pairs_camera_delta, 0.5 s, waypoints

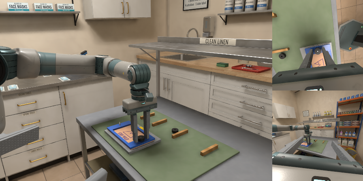R -106 91 291, 52 -20 83, 83 33 -44, 128. L 19 186 834, 3 95 29, -86 18 -47, 41. Base. Camera 479, -4 -95 -30

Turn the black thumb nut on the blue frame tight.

R: position x=+0 y=+0 z=+0 rotation rx=-0.1 ry=+0.0 rz=+0.0 | L: position x=+0 y=+0 z=+0 rotation rx=-1.9 ry=-51.0 rz=-15.7 | base forward=+0 left=+0 turn_left=+0.0
